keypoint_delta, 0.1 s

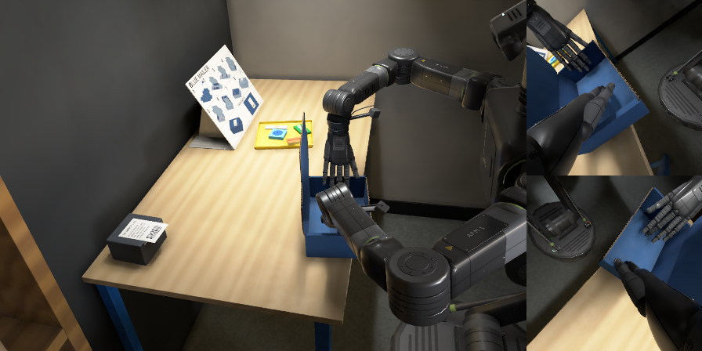R 184 770 1139, 8 86 51, -13 52 -85, 29, tips 55 104 74, 26 143 97, 5 154 102, -18 142 101, -40 123 85. L 139 815 822, 0 99 -17, -16 -16 -97, 15, tips 56 -104 74, 26 -143 97, 4 -126 123, -18 -145 97, -40 -123 86. Base. Camera 1649, -5 57 82, 100 9 0

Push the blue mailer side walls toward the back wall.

R506503515497525468496511460t500500500i500499501m500500500r500504495l500500499 L510490467516503503513501527t501500500i500499499m500476483r500501500l500500499 B500500500
